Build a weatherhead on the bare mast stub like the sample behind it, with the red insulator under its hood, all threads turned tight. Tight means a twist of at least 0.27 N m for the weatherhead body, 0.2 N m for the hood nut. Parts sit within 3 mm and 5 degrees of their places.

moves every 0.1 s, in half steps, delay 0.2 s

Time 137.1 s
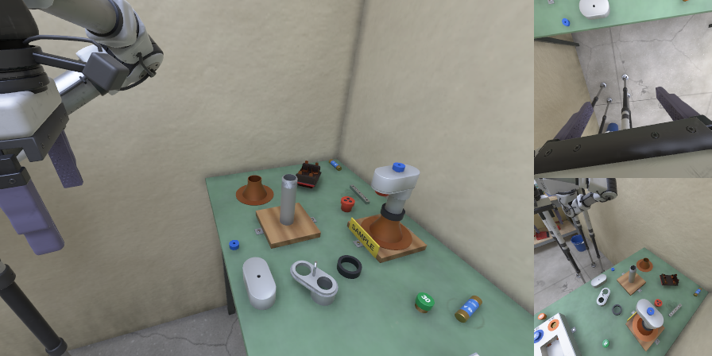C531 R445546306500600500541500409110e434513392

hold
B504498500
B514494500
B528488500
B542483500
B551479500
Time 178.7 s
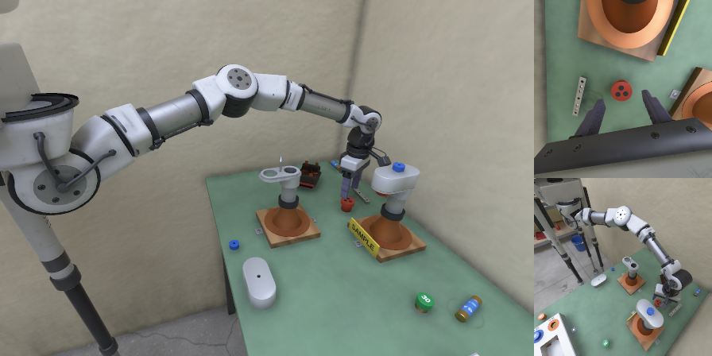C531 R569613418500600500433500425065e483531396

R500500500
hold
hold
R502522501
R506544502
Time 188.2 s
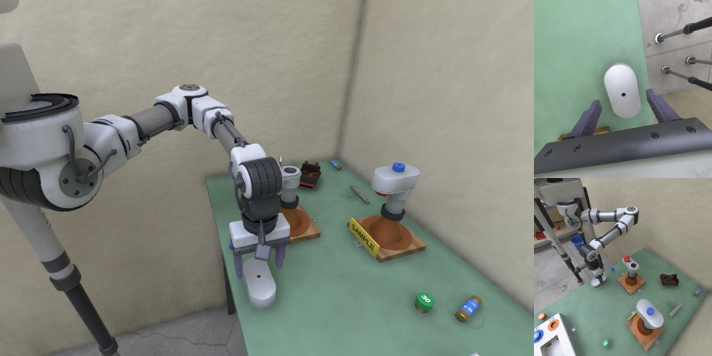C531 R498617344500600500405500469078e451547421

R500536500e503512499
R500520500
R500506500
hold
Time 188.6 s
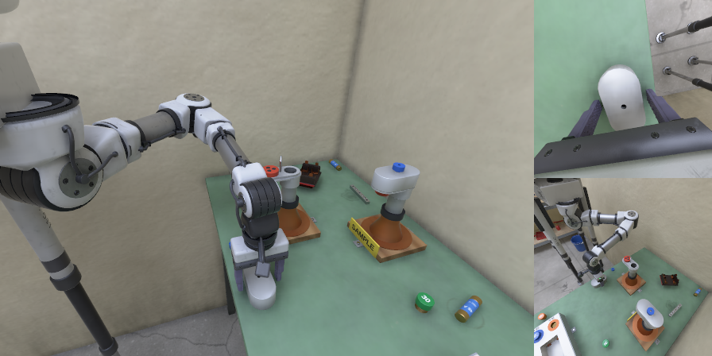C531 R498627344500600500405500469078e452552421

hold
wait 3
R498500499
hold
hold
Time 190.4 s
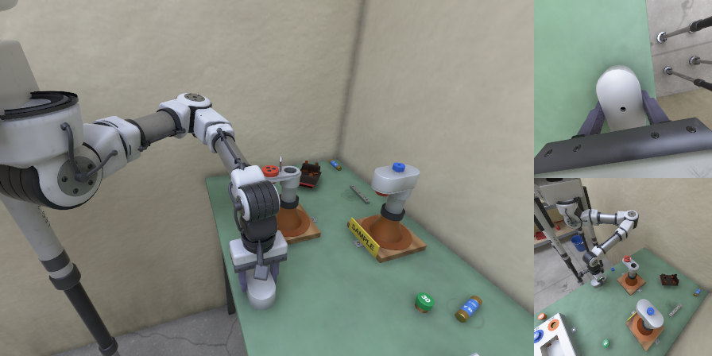C531 R498627344501600500405501469059e452552421

R509432530500486500500
R510414543500476500500
R511406550500466500500e451446512
R514404554500456500500e453446508
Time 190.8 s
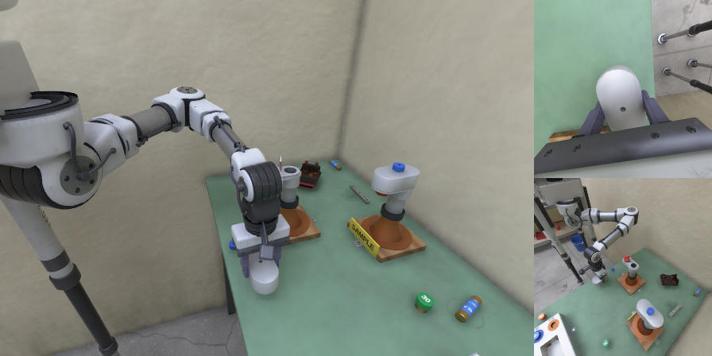C531 R499619348501600500407501464059e448548422

R514404554500444500500e454450506
R514406554500434500500e458448502
R514412554500428500500e462444497
R514416554500426500500e466446494
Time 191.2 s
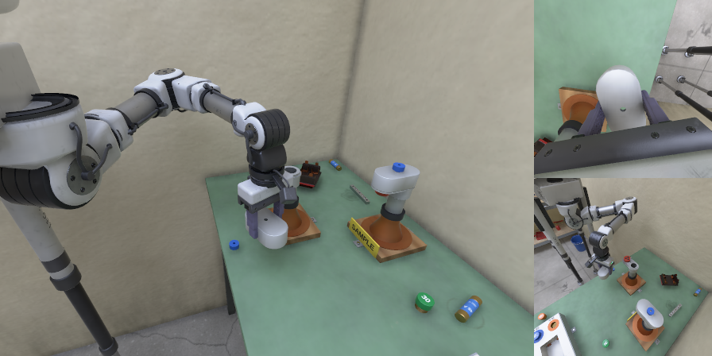C531 R502597360501600500427501431059e438537424

R514416554500426500500e469448491
R514414554500426500500e472446488
R514414558500430500500e474446484
R516414564500438500500e477450483
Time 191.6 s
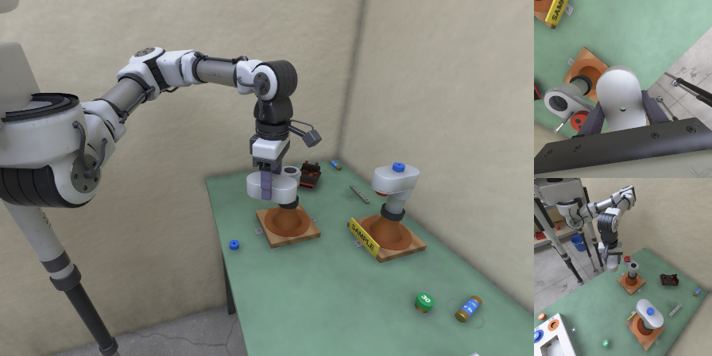C531 R505578372501600500474500403059e430526423

R518424569500448500500e482460486
R519438573500460500500e490470489
R516472568500470500500e493488495
R513520551502478501500e497508503
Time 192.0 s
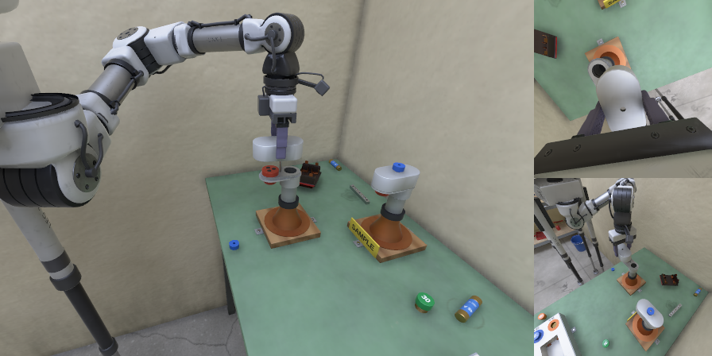C531 R509561386501600500518500402059e425515420

R509554530502486501500e498522510
R503562512e500524511
R501546503e499520508
R500522500e498510504
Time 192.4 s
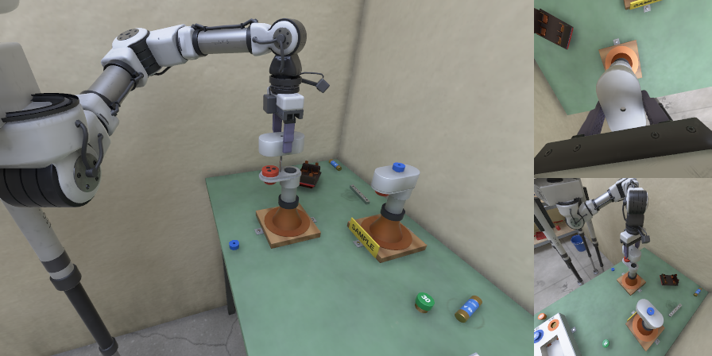C531 R511566395500600500532500405059e424516420

hold
hold
hold
R501514498
R499528497497500501500
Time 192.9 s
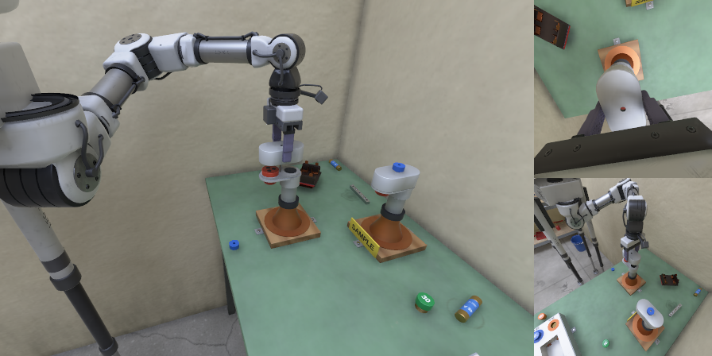C531 R511571396500600501531500405059e424518421

R501532498
R500526500
R498522499
R498520499
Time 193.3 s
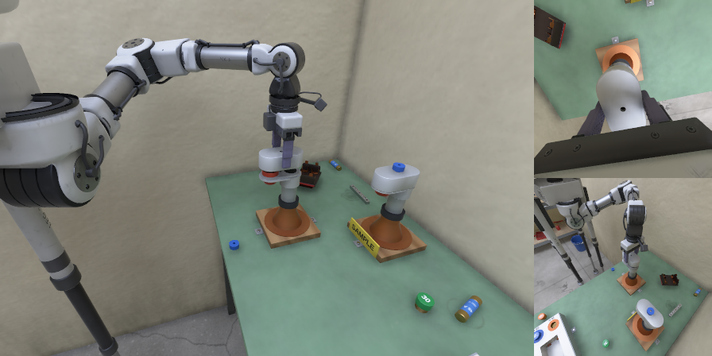C531 R512575395500600499531499405059e425521422

R500518500e500500500
R502516501
R500508500
hold
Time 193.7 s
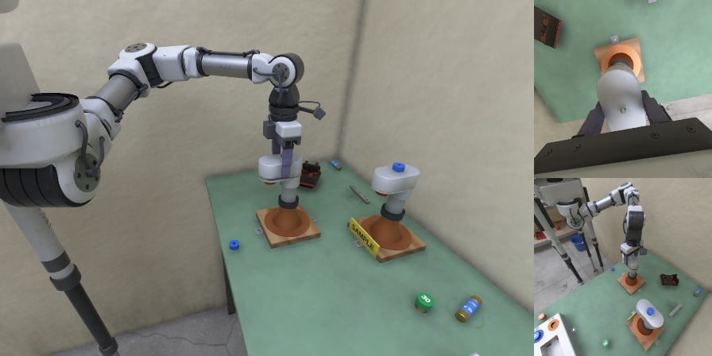C531 R511580395500600499531499405059e425523423

hold
R500500500500500500518
R500498500
hold
hold
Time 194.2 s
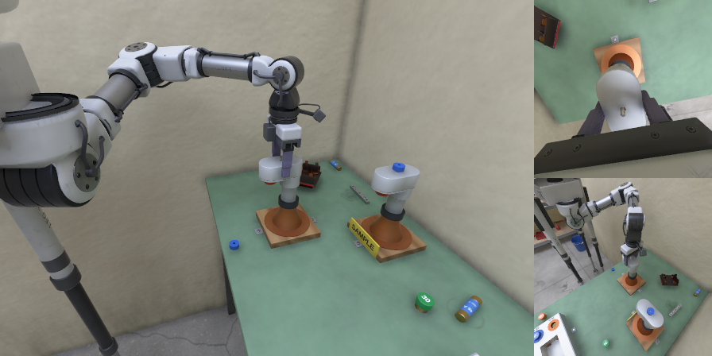C531 R511581395500600500531500405059e425523423

hold
hold
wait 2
R498474499
R493448495500500500492
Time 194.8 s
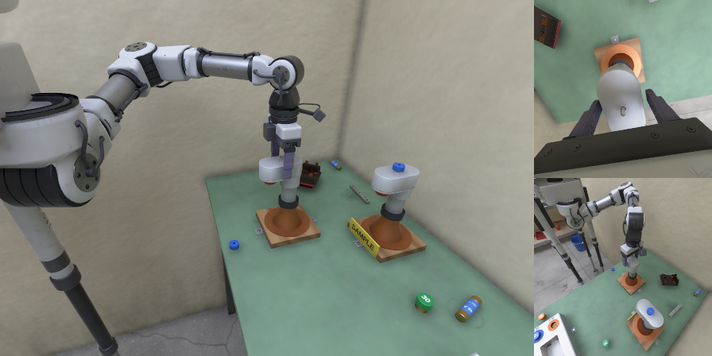C531 R511581395500600500531500405077e425523423

R473438482
R450448465500500500483e458470491
R429470452e445476492
R419496446500500500491e439492495
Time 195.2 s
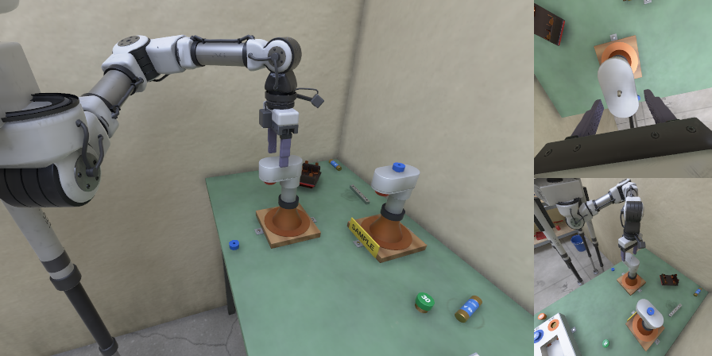C531 R508571393500600500531500405065e423520422

R423530447e444506500
R433558454499500502496e455516503
R448580464e468528508
R460592472e478534510
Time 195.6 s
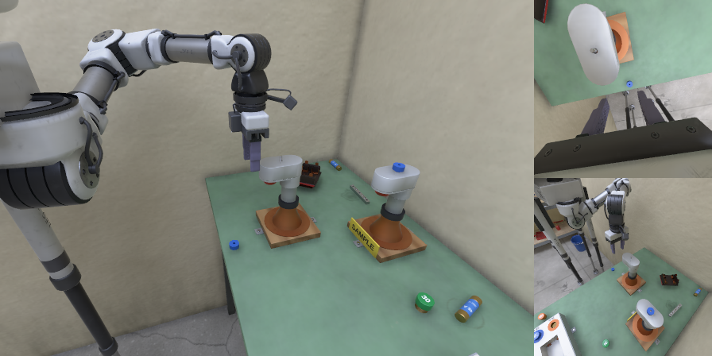C531 R491572382500600500531500405047e410517421

R470600478498500499500e489536510
R478602484
R485604489500500500500
R488602493
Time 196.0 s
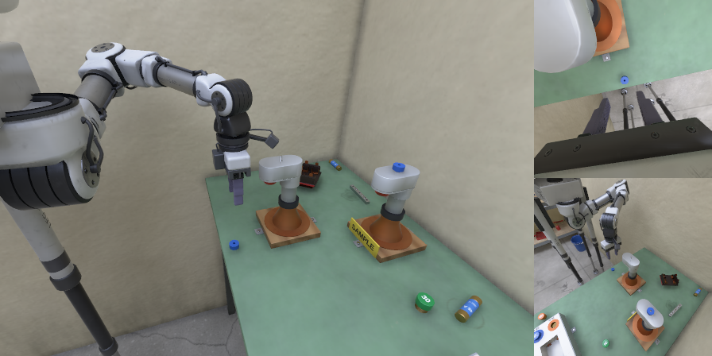C531 R483592376500600500531500405047e405523422

R493590495e512542512
R495574496e514534508
R498544499e509516504
Re502504501
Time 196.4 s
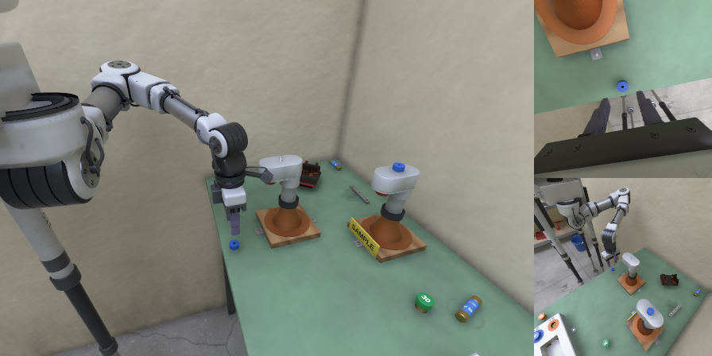C531 R481613375500600499531499405047e408533425

hold
hold
R502526501
R501554503
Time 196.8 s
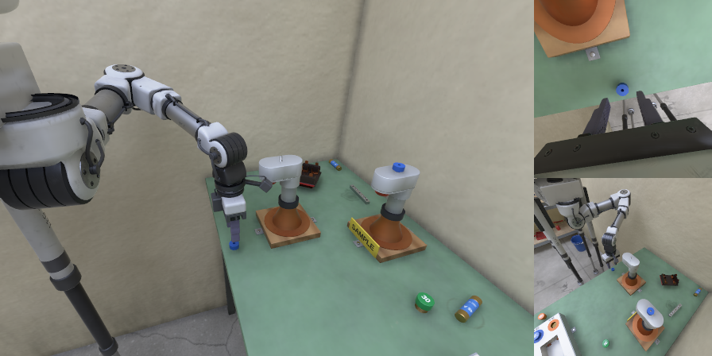C531 R481617375500600500531500405047e409536426

R502560501
R500548500
R500528500
hold
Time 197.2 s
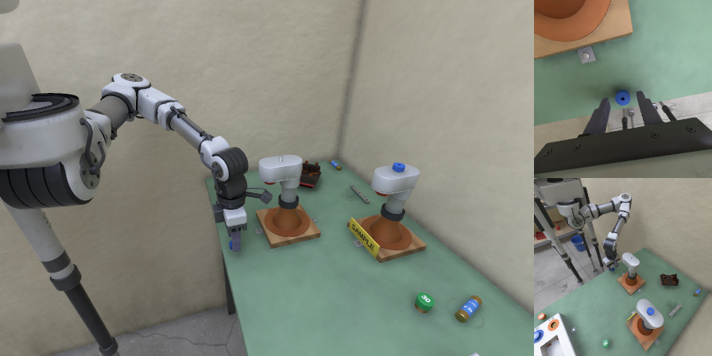C531 R481627375500600499531499405047e411541427

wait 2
R500500500500500500460
R500500500500500500460
R500500500500500500460
hold
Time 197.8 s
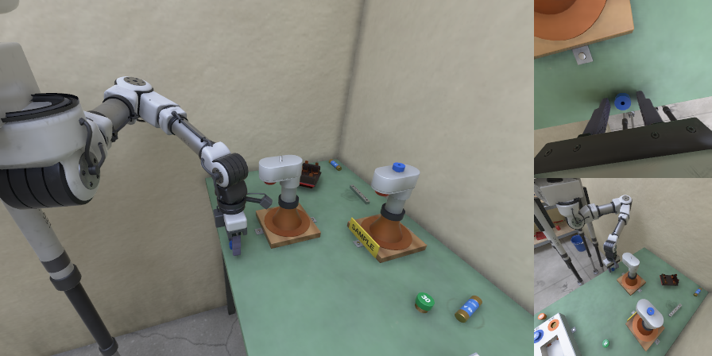C531 R481629375500600499531499405047e411543427

R500500500500500500469
hold
R502484501
R505452504e495466496
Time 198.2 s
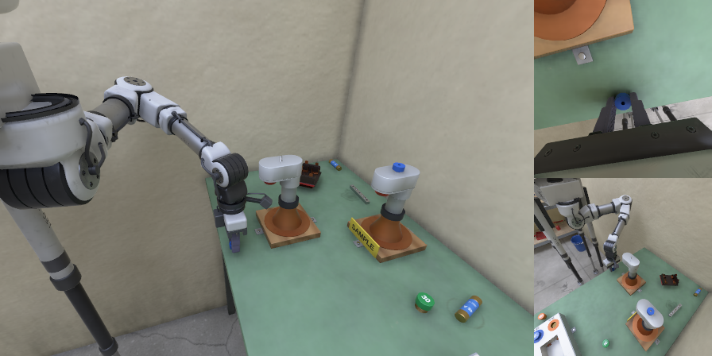C531 R481629375500600499531499405026e411543427

R511422505e494448493
R515402506
R519394506
R524392504
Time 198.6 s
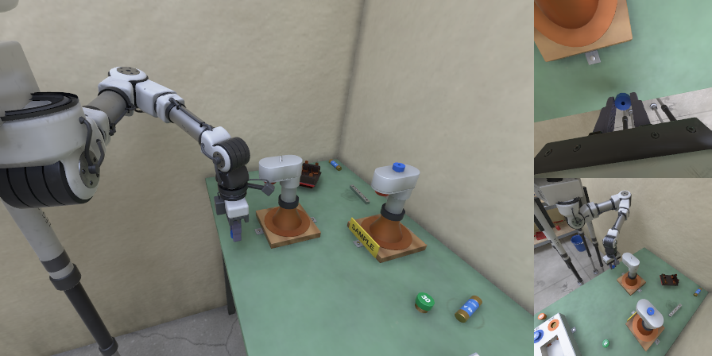C531 R483617375500600500531500405026e410537426

R530392502e512448488
R534392502e519448486
R539394500e525452487
R544396499e535476493
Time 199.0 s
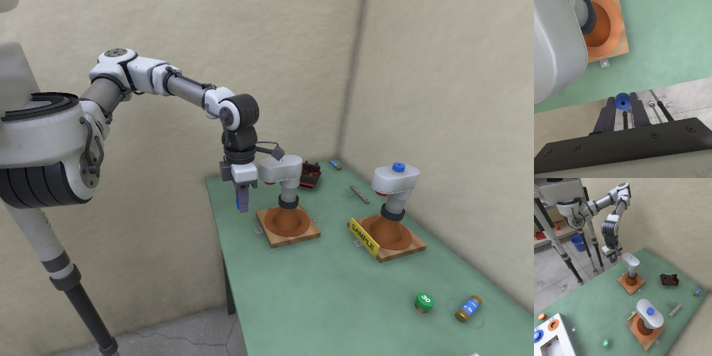C531 R488594376500600500531500405026e410526424

R547398503e546494498
R550400506
R554406517
R557412529
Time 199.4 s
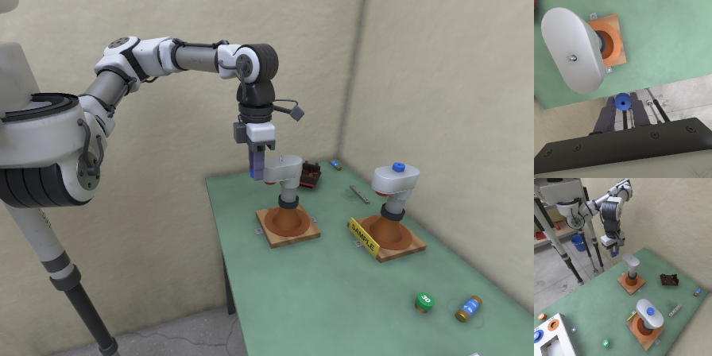C531 R497572377500600500531500405026e417520422

R552434551
R539468576e512496497
R525508578
R514542558
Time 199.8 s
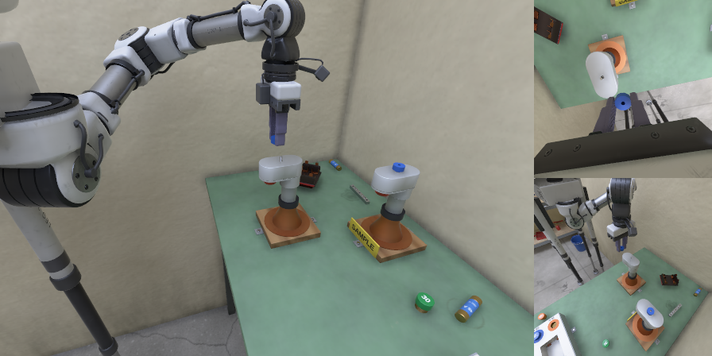C531 R509555385500600500531500405026e426515420

R507548529
R504528511
R501506503
hold
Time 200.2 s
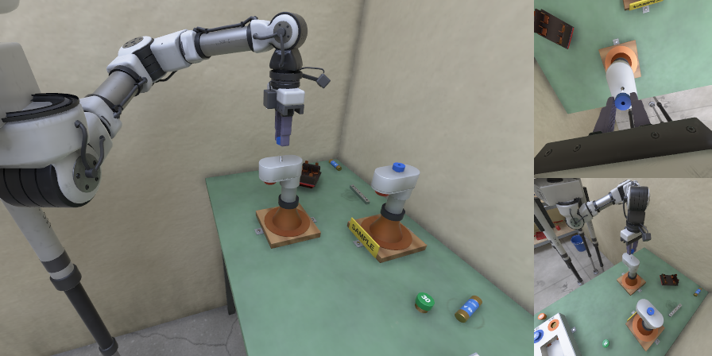C531 R512562395500600500531500405026e426520422

hold
R498518499
R498534499e496512505
R498538499e496512505
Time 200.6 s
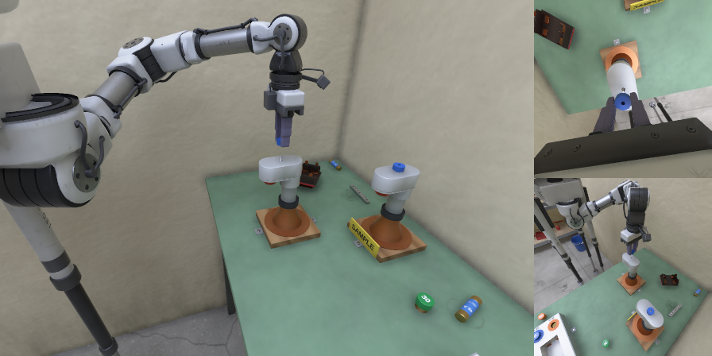C531 R512563395500600500531500405026e426520422

R500532500
R500526500
R500520500
R500512500
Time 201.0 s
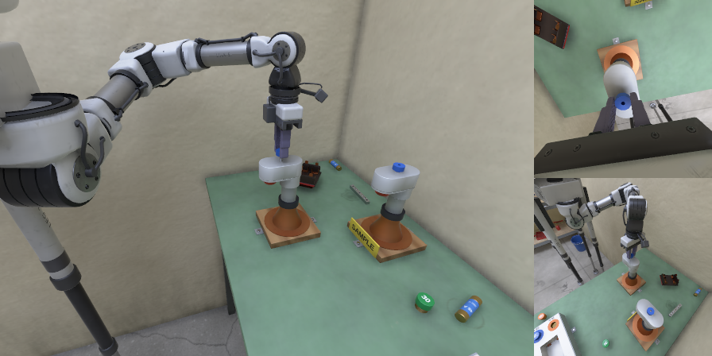C531 R511570395500600500531500405026e425523423

hold
hold
R500502500500544500500e503514503
R500502500498590499500
R500502500498610499500e508532508
